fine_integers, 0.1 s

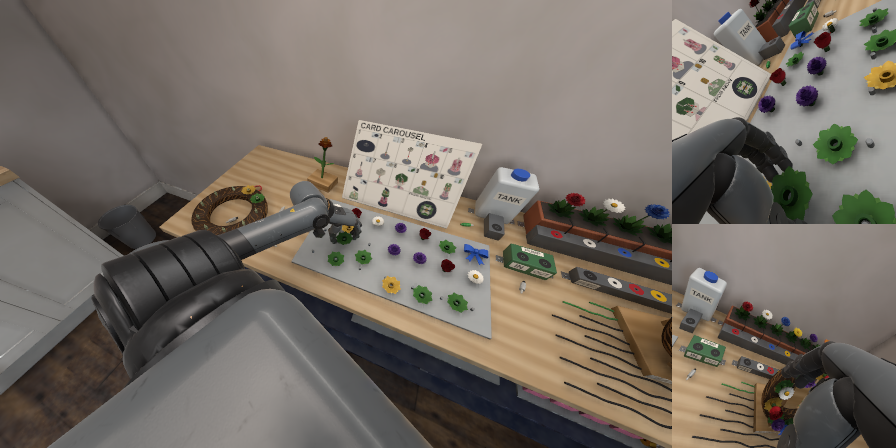R 520 -312 419, 0 0 -100, 100 0 0, 96, tips 17 -13 122, 29 106 123, 6 107 125, -18 107 121. L 436 347 58, 0 0 -100, -91 42 0, 50, tips 17 -13 124, 26 -79 125, 6 -79 124, -13 -41 62. Base. Head 45 50. Camera 105 55 649, 46 46 -77, 71 -71 0
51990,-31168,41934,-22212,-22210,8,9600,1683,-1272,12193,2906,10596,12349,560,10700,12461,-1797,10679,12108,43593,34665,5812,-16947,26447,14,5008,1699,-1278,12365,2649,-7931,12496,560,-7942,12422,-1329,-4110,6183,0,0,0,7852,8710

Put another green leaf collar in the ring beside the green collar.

51981,-31146,41945,-22214,-22212,4,9600,1682,-1267,12195,2905,10593,12350,560,10697,12462,-1797,10676,12109,43325,35347,10239,-17350,26183,32,3516,1672,-1636,12343,2654,-7674,12485,560,-7867,12401,-1316,-4120,6184,0,0,-2,7836,8710
